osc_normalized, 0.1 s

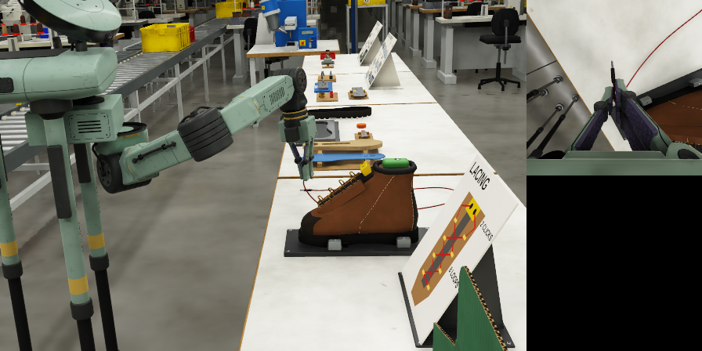R 690 24 133, 13 -1 -99, 83 -54 11, 3. Base. Camera 463 -1659 647, 7 95 -29, 100 -8 -5

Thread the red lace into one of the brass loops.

[-0.025, -0.052, 0.031, 0.045, -0.037, -0.263, 1.00, 0.000, 0.000, 0.000]
